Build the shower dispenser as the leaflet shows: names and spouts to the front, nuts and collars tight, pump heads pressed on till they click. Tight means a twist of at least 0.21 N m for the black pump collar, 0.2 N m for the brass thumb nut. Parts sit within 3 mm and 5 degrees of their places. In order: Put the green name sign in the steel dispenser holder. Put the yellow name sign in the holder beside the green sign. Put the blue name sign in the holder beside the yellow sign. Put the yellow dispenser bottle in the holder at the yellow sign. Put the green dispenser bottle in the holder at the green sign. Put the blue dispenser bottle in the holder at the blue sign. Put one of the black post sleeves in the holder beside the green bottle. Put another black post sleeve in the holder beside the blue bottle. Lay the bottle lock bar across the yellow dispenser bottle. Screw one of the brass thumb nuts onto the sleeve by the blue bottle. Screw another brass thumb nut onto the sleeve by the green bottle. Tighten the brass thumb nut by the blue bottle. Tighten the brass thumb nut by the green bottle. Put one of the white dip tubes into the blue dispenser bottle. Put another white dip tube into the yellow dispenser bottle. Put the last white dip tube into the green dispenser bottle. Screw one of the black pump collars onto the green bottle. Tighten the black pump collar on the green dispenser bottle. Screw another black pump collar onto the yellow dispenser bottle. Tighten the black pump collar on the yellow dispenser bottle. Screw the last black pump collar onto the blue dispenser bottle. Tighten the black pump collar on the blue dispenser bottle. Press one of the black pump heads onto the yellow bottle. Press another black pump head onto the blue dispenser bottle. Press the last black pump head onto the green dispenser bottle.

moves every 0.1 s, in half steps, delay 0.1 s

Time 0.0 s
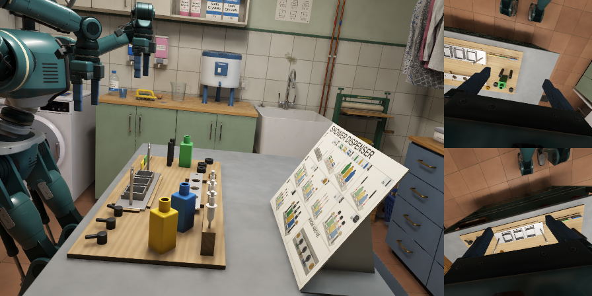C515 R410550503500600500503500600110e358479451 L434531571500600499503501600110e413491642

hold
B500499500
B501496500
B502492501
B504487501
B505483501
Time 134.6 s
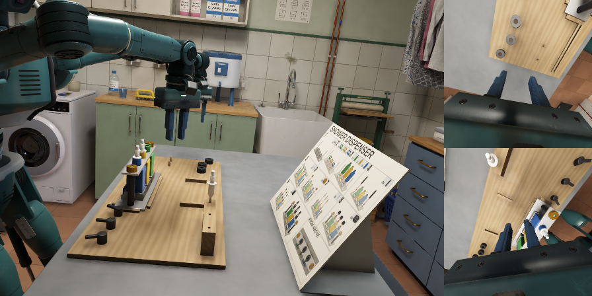C515 R480559471498600500424499436026e434500412 L486567572501600499400501491047e416506603

R596528424500496500500
R587528430498496499500
R568526447499496497500
R542520469
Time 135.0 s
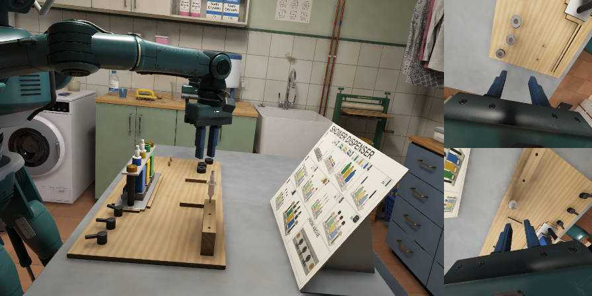C515 R500564455498600501426499433026e437508414 L486567572501600499400501491047e416506603

R521514484
hold
hold
hold
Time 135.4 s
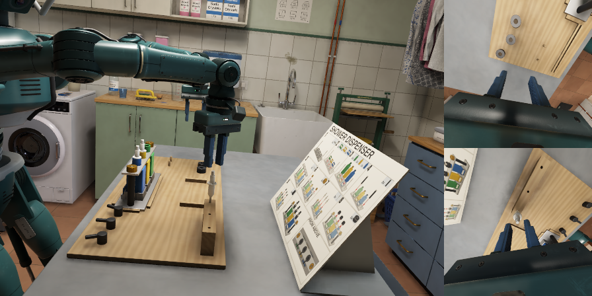C515 R504567452498600501426500432026e438511416 L486567572501600499400501491047e416506603

hold
R502500501
hold
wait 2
R500510500
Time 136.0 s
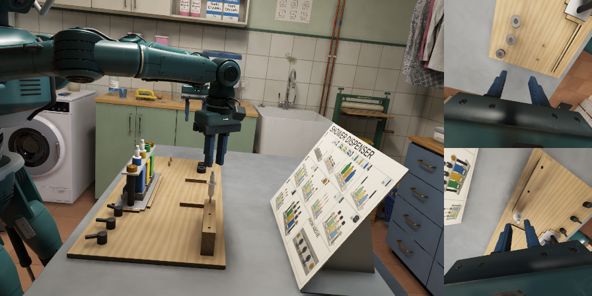C515 R504567452499600501426500433026e438511417 L486567572501600499400501491047e416506603

R500524500
R500540500500498500500
R500548500
R501540498
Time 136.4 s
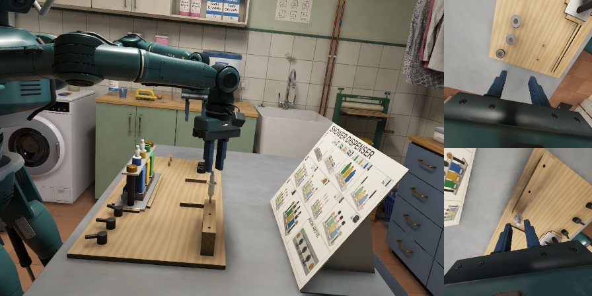C515 R504572452499600501426500432026e439513416 L485567572501600499400501491047e416506603

R501524498
R500510500
hold
hold
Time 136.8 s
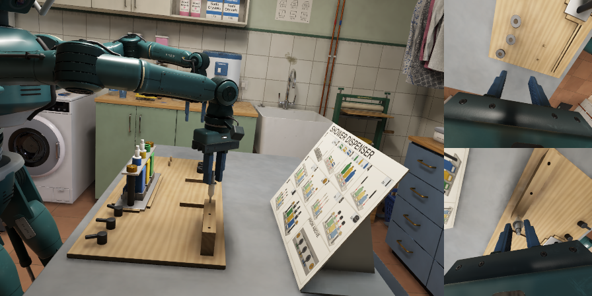C515 R505578452499600501427500432026e439516416 L486567572501600499400501491047e416506603

hold
R500500500500500500474
hold
hold
hold
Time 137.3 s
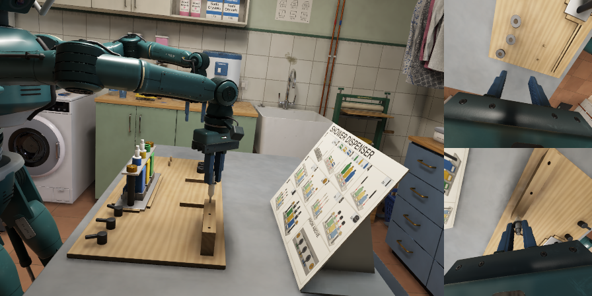C515 R505578452499600501427500432013e439516416 L485567572501600499400501491047e416506603

hold
hold
R500494500
R500484500
R500468500
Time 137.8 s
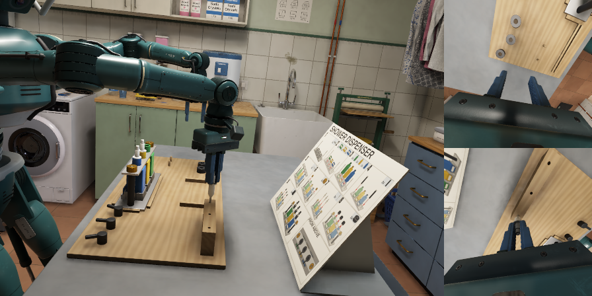C515 R504577452499600501427500432010e439516416 L486567572501600499400501491047e416506603

R500448500
R499434502
R498428503
R492420509e492458509
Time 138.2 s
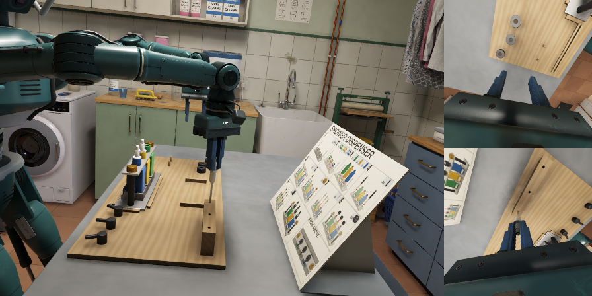C515 R504567452499600501427500432010e438511416 L486567572501600499400501491047e416506603

R484410519500502500500e488448512
R469408533
R456416548
R441438565500502500500
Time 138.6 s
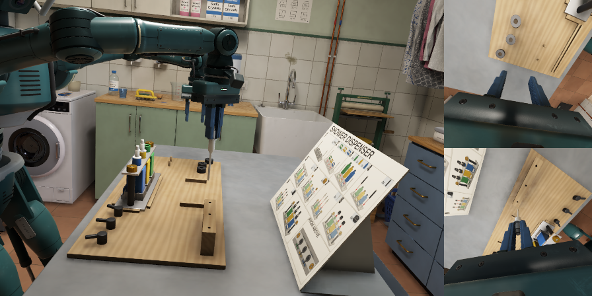C515 R500548456499600501426500432010e436501418 L485567572501600499400501491047e416507603

R429466581
R419486591501504503500
R416496597
R414500600502502501500
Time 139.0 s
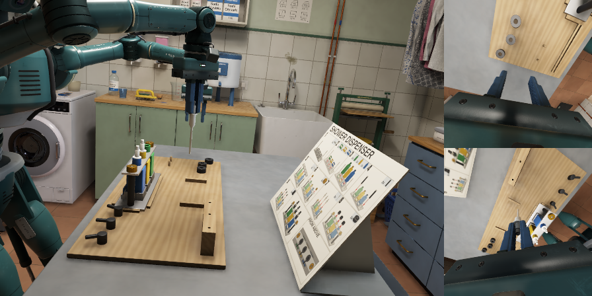C515 R486539472499600500425500434010e433493419 L485567572501600499400501491047e416507603

R413500597502504501500
R413500597
R416500597500502500500
R424508586500502500500
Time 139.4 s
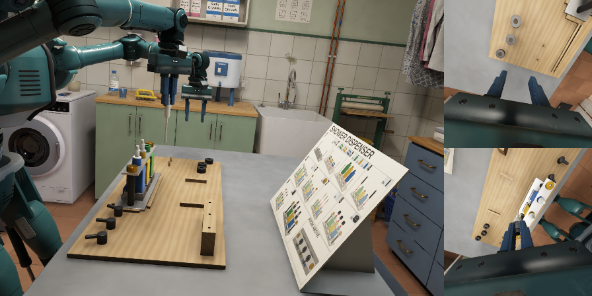C515 R466539493499600500424499436010e432489427 L485567572501600499400501491047e416507603

R439522569
R459530546502502501500
R481528521
R494520506
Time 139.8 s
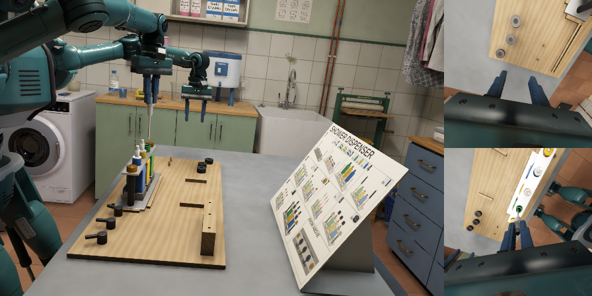C515 R453543508499600500423499437010e432488436 L485567572501600499400501491047e416507603

hold
hold
hold
hold
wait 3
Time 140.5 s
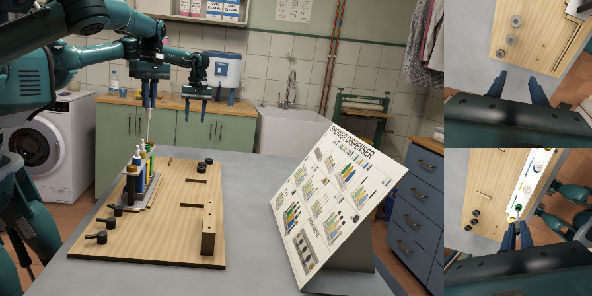C515 R452546509499600500422499437010e433489437 L486567572501600499400501491047e416507603

R500506500 L507512500
R500516500500502500500 L514526499
R500538500 L528550500
R500556500 L541570501
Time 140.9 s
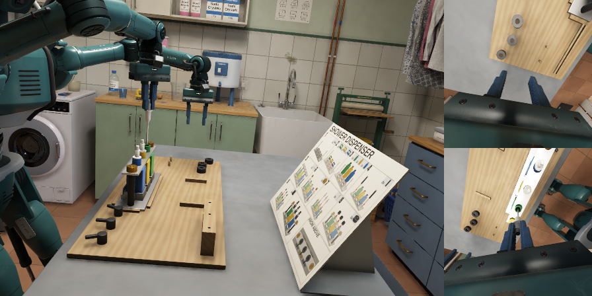C515 R452548509499600500422499438010e433489437 L488571572501600499400501491047e417508602

R500570500e510520506 L548584501
R502572501e510522506 L551588500
R500564500 L547586499
R500554500 L539574500
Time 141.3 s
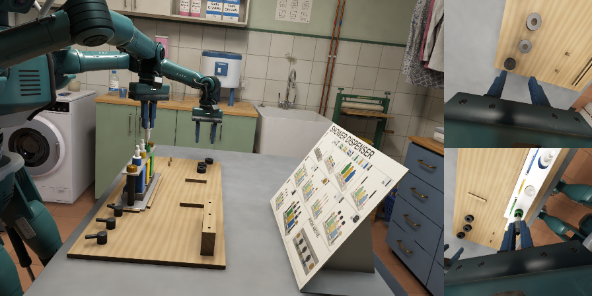C515 R452563509499600500422499438010e435494437 L498589572500600499400500491047e426517594

R500544500 L526550499
R500538500 L513530501
R500528500 L506512501
R500518500
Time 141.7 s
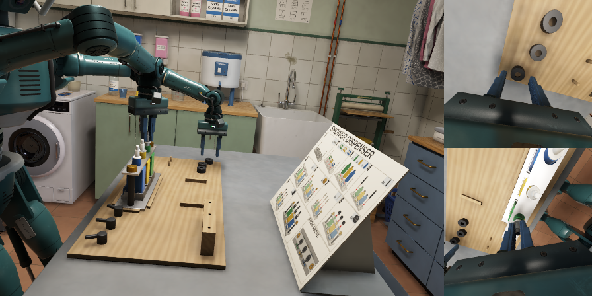C515 R453572509499600500422499438010e437499438 L503599572501600499400500491047e431525587

R500508500 L501500498
hold
hold
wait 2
R500500500498500499524 L499506502
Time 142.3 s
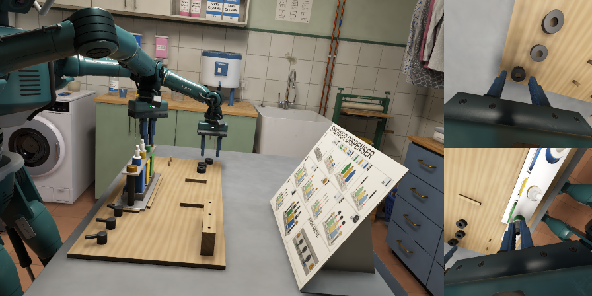C515 R453574509499600500422499438010e438500438 L503599572501600499400501491047e431525587

L498514503
R500500500500500500500 L498524503
R500498500 L499530502
R500490500 L500526500
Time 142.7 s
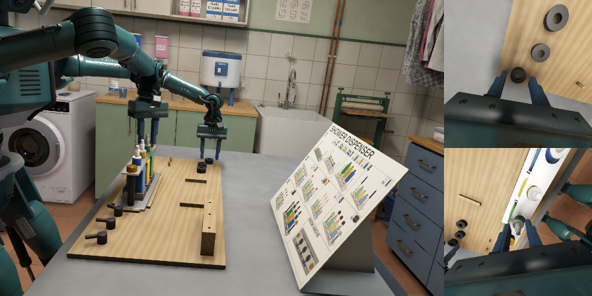C515 R453574509499600500422499438034e437499439 L503603573501600499400501491047e431527587

R500478500 L500516500
R499456497 L500508500
R499440490500496500500
R499440467500486500500
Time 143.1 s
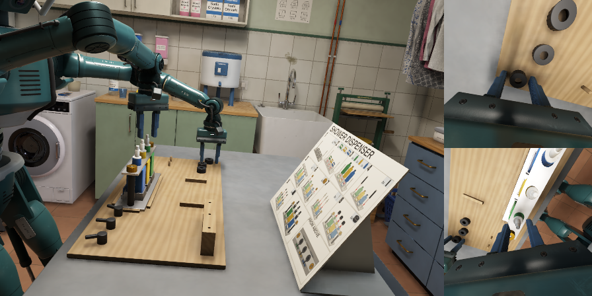C515 R452567509499600500422499438034e437497438 L503606573501600499400501491047e431529586

R498450441500474500500
R497472410499462502500
R496490389499452502500
R496498377500448500500
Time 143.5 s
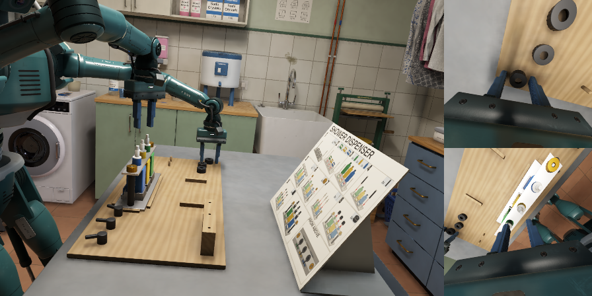C515 R452558494499600500438499421034e434493425 L503606573501600499400501491047e431529586

R495500374500448500500
R495502374497448501500
R496506377497448501500
R495512374497446501500
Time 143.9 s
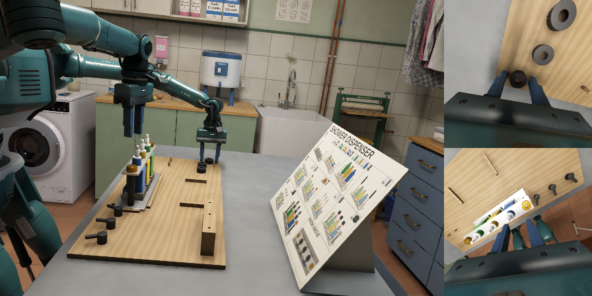C515 R451558467500600500473500404034e427497399 L503606573501600499400501491047e431529586

R494516376499446502500
R495518379499448502500e428534414
R496520377497448501500e423534422
R495518381498450499500e423538434
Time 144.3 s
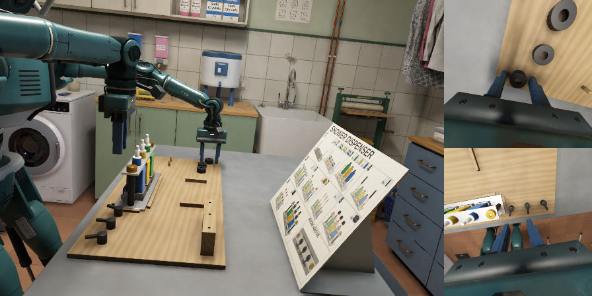C515 R450562440499600500513500401034e413505378 L503606573501600499400501491047e431529586

R495518393499454502500e429536447
R496514419499464502500
R499506451498478499500
R499502478498490499500
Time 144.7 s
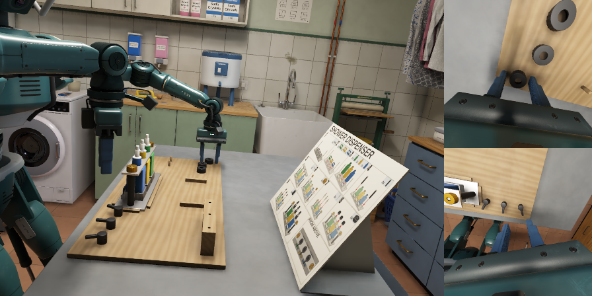C515 R449565419499600500542500409034e397512366 L503606573501600499400501491047e431529586

hold
hold
hold
L500500500500500500460
L500500500500500500460
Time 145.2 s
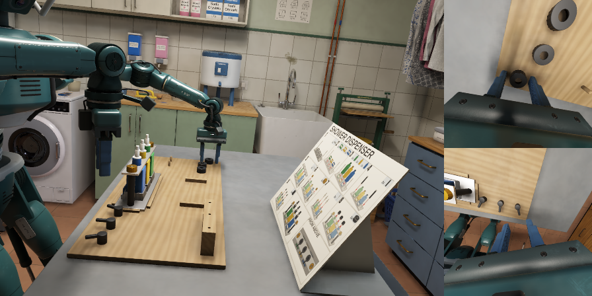C515 R449565418500600499544499410034e396513365 L503606573501600499400501491047e431529586

L500500500500500500460
L500500500500500500462
hold
hold
L498494499
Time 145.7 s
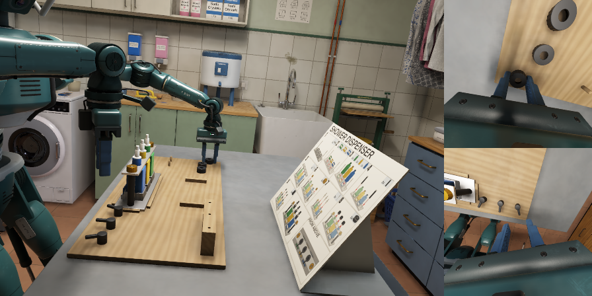C515 R449565418500600499544499410034e396513365 L503606573501600499400501491032e431529586

L498484499500498500500
L498460496502494501500
L493432491500488500500e496452511
L490406485500482500500
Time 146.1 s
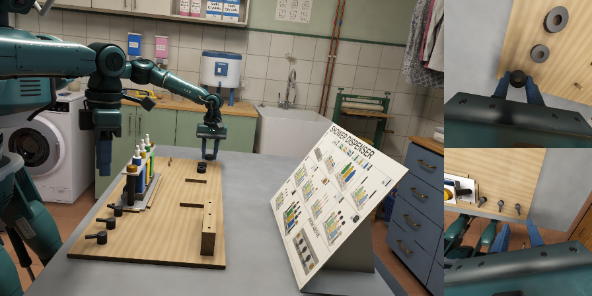C515 R449565418500600499544499410034e396513365 L502600572501600500401501488032e431527587

L487392483499478502500
L484384479499476502500
L483380481500474500500
L480388474500468500500
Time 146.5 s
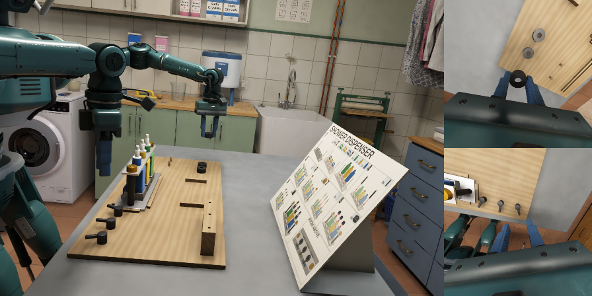C515 R449565418500600499544499410034e396513365 L499576568501600499404501471032e428513590

L474408466499458502500
L466436455501442503500
L455464441501424503500e484462500
L446486429500410500500e484462500
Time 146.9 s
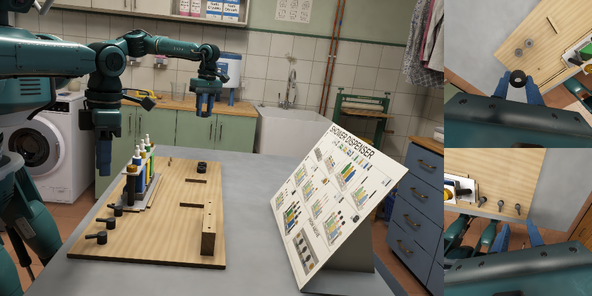C515 R449565418500600499544499410034e396513365 L493558560501600500422500438032e424503591

L442496424500404500500
L442500422499400502500
L442500422499398502500
L443500423500400500500
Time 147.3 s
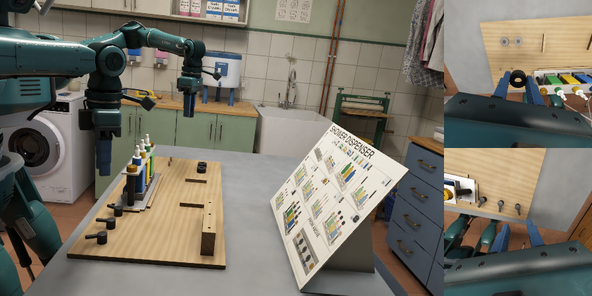C515 R449565418500600499544499410034e396513365 L480557543501600500482500402032e421495591

L440500421500398500500e497460470
L439500422499398502500e496456463
L442498422499398502500
L443502423500400500500
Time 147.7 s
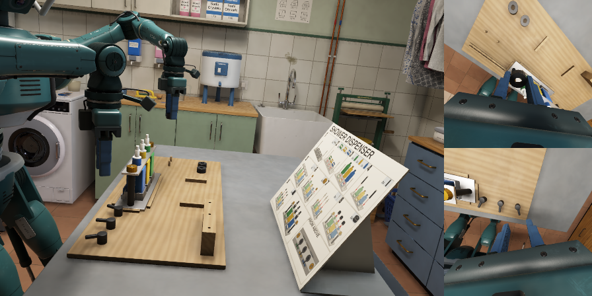C515 R449565418500600499544499410034e396513365 L467557526500600500554500416032e420487585

L444504425500402500500
L451514434499416502500
L464528451499438502500
L479536472500460500500
